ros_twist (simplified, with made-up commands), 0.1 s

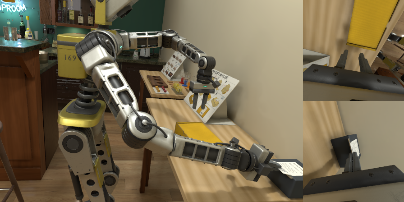R 687 -328 84, 94 23 -25, 25 3 97, 0. L 498 31 152, 0 0 -100, -98 -20 0, 34. Base. Camera 200 -931 480, 7 95 -32, 99 -4 11

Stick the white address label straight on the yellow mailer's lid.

right_twist: {linear: {x: 0.004, y: 0.005, z: 0.021}, angular: {x: 0.00, y: 0.00, z: 0.00}}
right_gripper: {position: 0.000}
left_twist: {linear: {x: 0.000, y: 0.000, z: 0.000}, angular: {x: 0.00, y: 0.00, z: 0.00}}
left_gripper: {position: 0.034}
cmd_vel: {linear: {x: 0.000, y: 0.000}, angular: {z: 0.00}}
